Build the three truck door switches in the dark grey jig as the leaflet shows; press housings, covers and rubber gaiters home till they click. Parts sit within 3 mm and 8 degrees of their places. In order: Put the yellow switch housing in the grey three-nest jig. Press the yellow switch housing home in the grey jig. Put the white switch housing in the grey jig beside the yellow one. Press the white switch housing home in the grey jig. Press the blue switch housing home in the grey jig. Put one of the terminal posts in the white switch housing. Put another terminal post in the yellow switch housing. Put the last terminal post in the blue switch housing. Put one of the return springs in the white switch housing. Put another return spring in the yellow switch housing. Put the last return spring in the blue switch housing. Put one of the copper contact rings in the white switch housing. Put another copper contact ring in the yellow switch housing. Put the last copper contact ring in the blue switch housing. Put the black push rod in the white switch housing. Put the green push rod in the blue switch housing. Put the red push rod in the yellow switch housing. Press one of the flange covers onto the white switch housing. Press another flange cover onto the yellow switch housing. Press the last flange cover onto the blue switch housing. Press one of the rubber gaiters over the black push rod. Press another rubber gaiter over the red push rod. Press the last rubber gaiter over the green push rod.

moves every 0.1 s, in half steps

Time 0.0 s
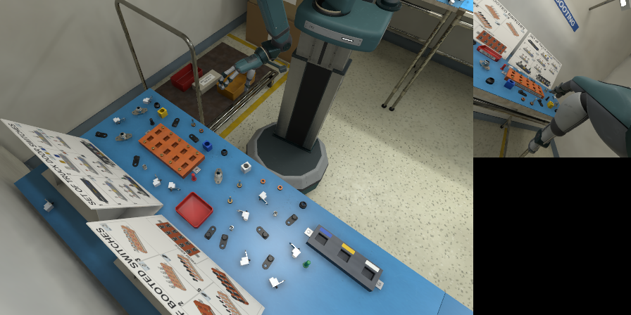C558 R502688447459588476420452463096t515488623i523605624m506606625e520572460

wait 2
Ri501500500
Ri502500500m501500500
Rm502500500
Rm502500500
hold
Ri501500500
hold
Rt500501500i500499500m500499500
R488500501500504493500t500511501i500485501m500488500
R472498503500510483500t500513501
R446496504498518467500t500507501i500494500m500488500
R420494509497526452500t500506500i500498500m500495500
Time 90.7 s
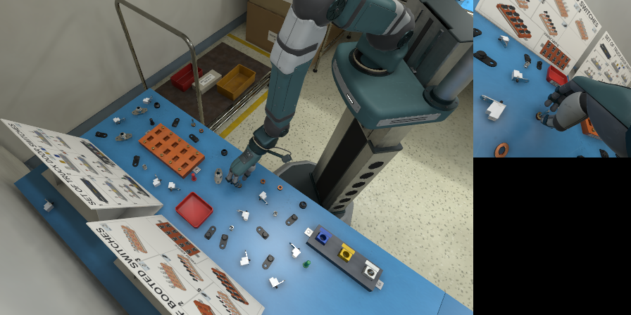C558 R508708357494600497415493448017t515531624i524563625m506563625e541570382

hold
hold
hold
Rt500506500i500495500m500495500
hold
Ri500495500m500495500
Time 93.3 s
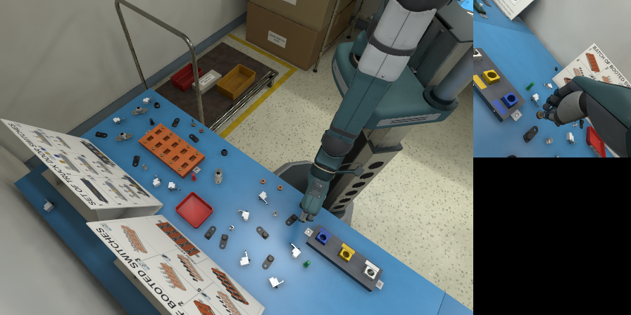C558 R558691319497600494455493411000t515540625i524553625m506554626e574554364

R614496412499466498500
R612498416500468500500
R609504418499470498500
R589514432499476498500
R560528456499486498500
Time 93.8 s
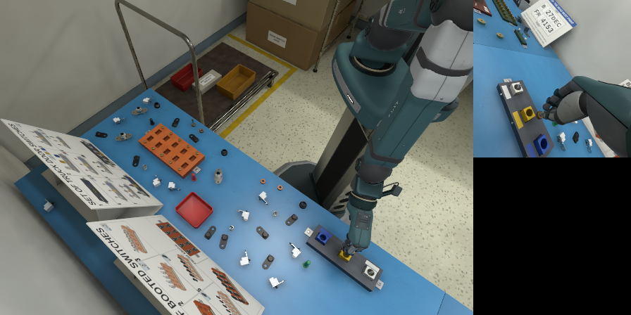C558 R583693299498600493480493402000t515540625i524553625m506554626e590557356

R531526478499494498500
R513514491
hold
hold
hold
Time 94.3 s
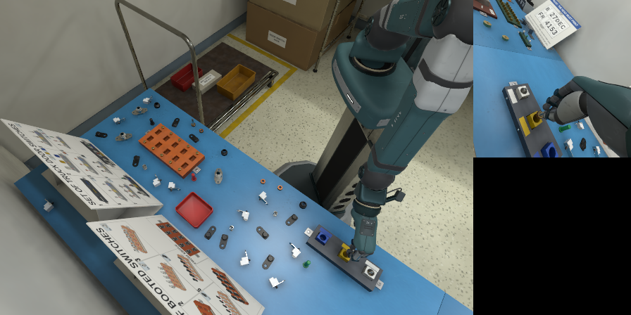C558 R586696298499600493481493402000t515540625i524553625m506554626e592560353

R501508504496490508500
R502518506493484515500
R501524504497486512500
R501528502498492507500
R500532500
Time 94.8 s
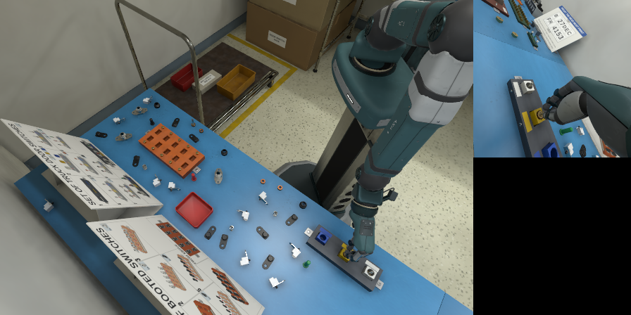C558 R586701298491599489491489401000t515540625i524553625m506554626e592565350

R500534500
R500522500
hold
hold
hold
hold
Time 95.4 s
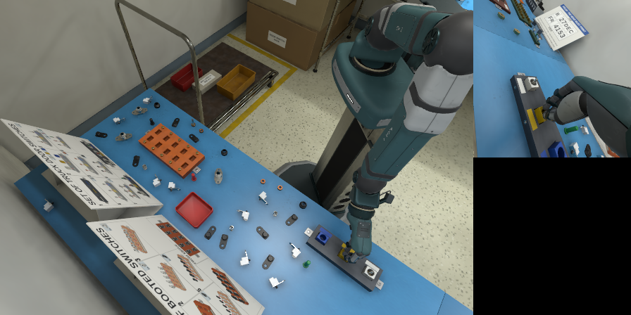C558 R586705298491599489491488401000t515540625i524553625m506554626e592569347

Rt500498500i500502500m500502500
Rt500494500i500506500m500506500
Rt500491500i500509500m500509500
Rt500492500i500508500m500508500
hold
